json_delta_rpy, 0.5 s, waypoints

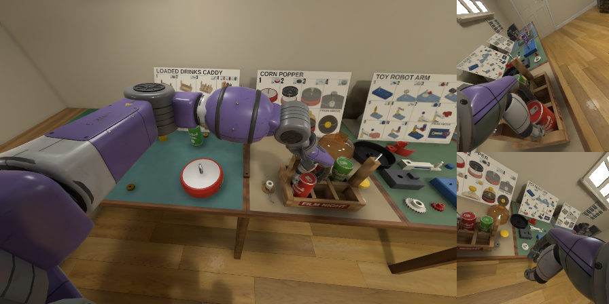R 448 -319 266, 0 0 -100, 98 -17 0, 22, tips 15 28 125, 23 65 125, 6 65 125, -10 40 66. L 524 -33 111, 0 1 -100, -64 77 1, 56, tips 16 -11 125, 24 -81 125, 6 -81 126, -11 -43 57. Base. Head 29 44. Camera 174 40 481, 63 35 -69, 49 -87 0

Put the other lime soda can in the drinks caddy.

{"right": {"thumb": {"thumb_x": -0.1, "thumb_y": 0.0, "thumb_z": 0.0}, "index": {"index_x": 0.0, "index_y": 0.8, "index_z": 0.5}, "middle": {"middle_x": 0.0, "middle_y": -0.3, "middle_z": -0.1}, "ring": {"ring_x": 0.0, "ring_y": 0.0, "ring_z": 0.1}}, "left": {"position": {"x": 0.0, "y": 0.1, "z": 21.9}, "grip": 0.65, "thumb": {"thumb_x": -1.0, "thumb_y": 2.3, "thumb_z": 0.0}, "index": {"index_x": 0.0, "index_y": -3.3, "index_z": 0.0}, "middle": {"middle_x": 0.0, "middle_y": -4.1, "middle_z": 0.0}, "ring": {"ring_x": 0.6, "ring_y": 2.5, "ring_z": 8.7}}, "base": {"forward": 0.0, "left": -0.1, "turn_left": 0.0}}
